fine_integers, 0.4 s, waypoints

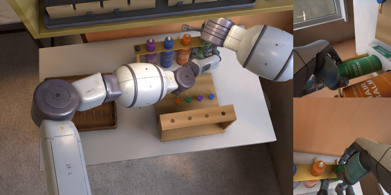R 831 -227 225, 1 2 -100, 89 -45 0, 21, tips 22 38 152, 31 77 154, 5 82 154. L 816 -229 166, 92 -13 -38, 14 99 0, 26, tips 21 -26 153, 23 -90 155, 9 -56 79. Base. Camera 263 77 1195, 33 -4 -94, -13 -99 0
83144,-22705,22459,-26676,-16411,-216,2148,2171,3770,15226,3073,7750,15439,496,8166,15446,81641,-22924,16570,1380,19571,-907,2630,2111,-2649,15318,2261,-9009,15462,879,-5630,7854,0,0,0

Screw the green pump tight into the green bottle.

83013,-22610,22345,-29373,-11286,-113,691,2628,6875,14023,2898,5314,14476,611,6677,14869,82149,-22685,16521,1321,19560,-857,1084,2503,-6385,14134,2820,-5304,14253,881,-5640,7856,6,5,0
